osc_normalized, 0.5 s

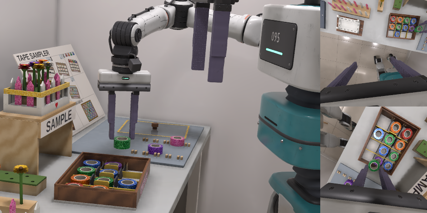R 465 -180 106, -1 -1 -100, 100 7 -1, 41. L 345 187 336, 0 0 -100, 0 -100 0, 128. Camera 557 1064 458, -15 -97 -21, -99 14 6

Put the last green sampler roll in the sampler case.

[0.040, 0.740, -0.102, 0.001, 0.001, 0.475, 0.43, 0.000, 0.000, 0.000, 0.000, 0.000, 0.000, -1.00]
